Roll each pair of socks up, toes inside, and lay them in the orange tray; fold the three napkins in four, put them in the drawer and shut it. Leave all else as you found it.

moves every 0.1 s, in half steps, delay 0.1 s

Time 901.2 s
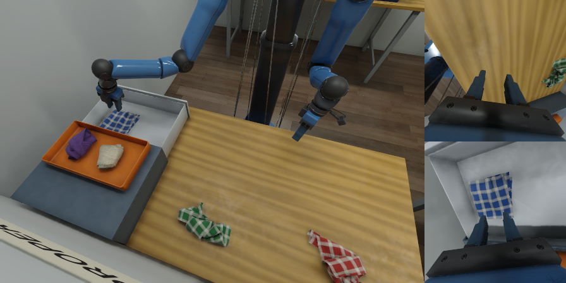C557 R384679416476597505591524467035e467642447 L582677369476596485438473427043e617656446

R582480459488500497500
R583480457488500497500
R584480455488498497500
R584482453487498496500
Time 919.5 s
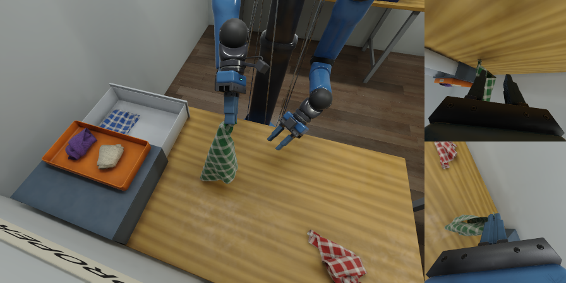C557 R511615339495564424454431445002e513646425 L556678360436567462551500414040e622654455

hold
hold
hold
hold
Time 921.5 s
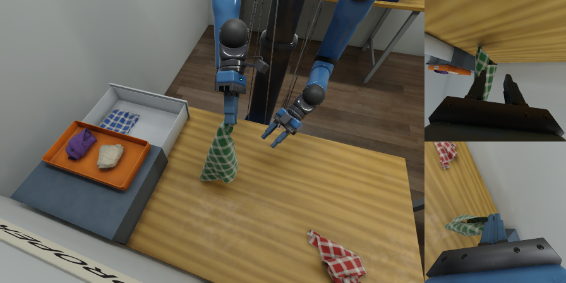C557 R511615339495564424454431445002e513646425 L547669357432554450559499419040e626653455

L451450488483484522500
L452454486484486520500
L453460482487490517500
L456468479490492514500
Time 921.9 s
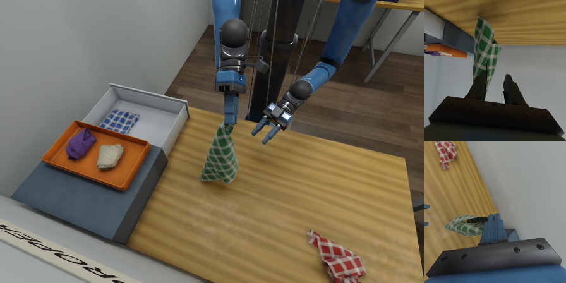C557 R511615339495564424454431445002e513646425 L537658355432536436568499427040e630654449

L461476476493494509500
L464486473
L470490473499498502500
L477494479
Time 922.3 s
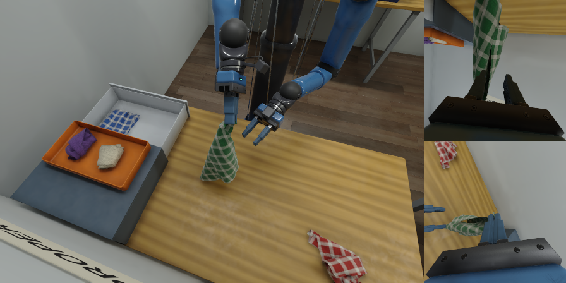C557 R511615339495564424454431445002e513646425 L528653349432528432571500430040e624656442

L485496485
L492498491
hold
L500500500
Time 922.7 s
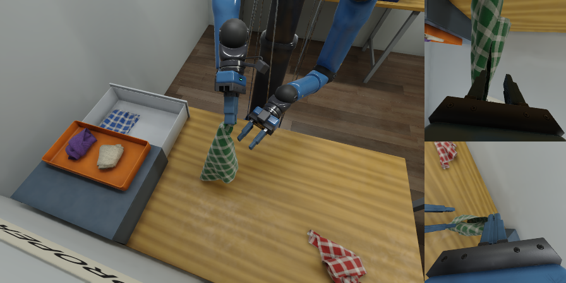C557 R511615339495564424454431445002e513646425 L524652346433528431571500430040e620657438

hold
hold
L497502497
L492502491
L484504483
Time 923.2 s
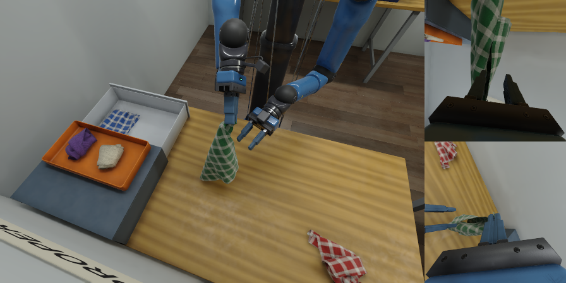C557 R511615339495564424454431445002e513646425 L523652345433528431571500430040e620657438

L478508477
L476510474
L476510474
L479514477
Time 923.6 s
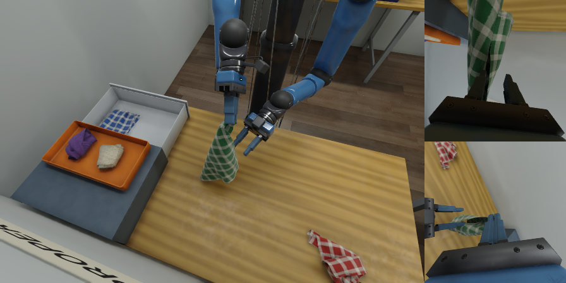C557 R511615339495564424454431445002e513646425 L519654340433528431571500430040e616657434

L484518483498496499500
L492526491500492500500
L498532499502490499500
L505536504501488498500
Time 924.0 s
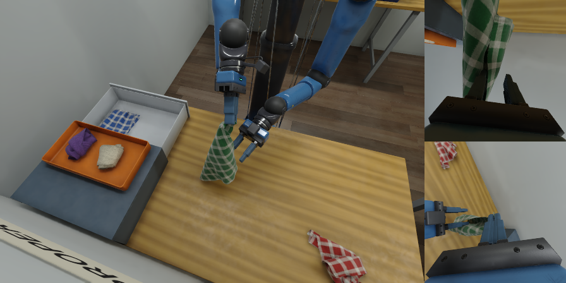C557 R511615339495564424454431445002e513646425 L516659337435528429574500433040e612658431

L507538504501488498500
L507538506502488499500
L509538507502488501500
L510540507500490500500
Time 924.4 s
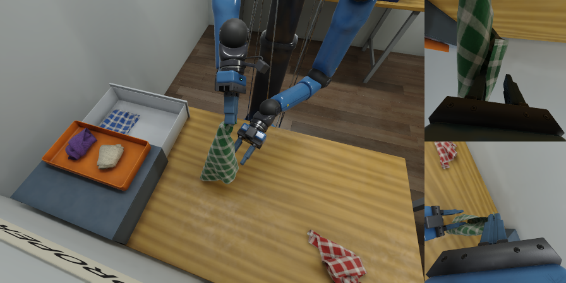C557 R511615339495564424454431445002e513646425 L517668338443529424580500440040e613658432

L513540506501490498500
L513540506502490499500
L513538506502490499500
L509528505501492498500
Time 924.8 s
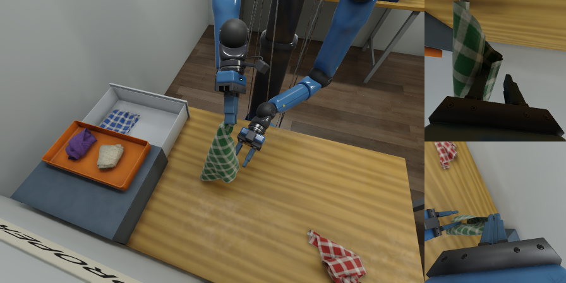C557 R511615339495564424454431445002e513646425 L520676339449530420584500446040e615657433

L503516503
L501508502500498500500
hold
hold
